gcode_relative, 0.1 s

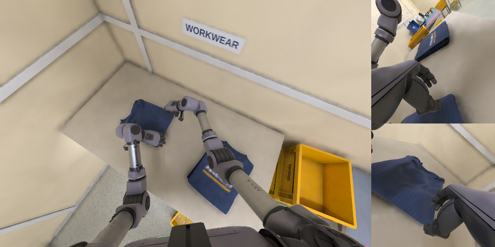R 586 43 78, 2 3 -100, 50 86 4, 40, tips 15 19 124, 23 74 125, 5 75 125, -13 74 122, -34 75 109. L 400 151 78, 12 -7 -99, 34 94 -3, 40, tips 15 -20 124, 23 -74 126, 5 -75 125, -13 -74 122, -34 -75 109. Base. Camera 216 -6 834, 36 -4 -93, -11 -99 0

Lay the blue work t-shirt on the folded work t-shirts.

T1 G91 G1 X1.1 Y2.0 Z-3.1 A0.0 B0.0 C0.0 S40.9
T2 G91 G1 X1.9 Y0.6 Z-3.1 A0.0 B0.0 C0.0 S39.6
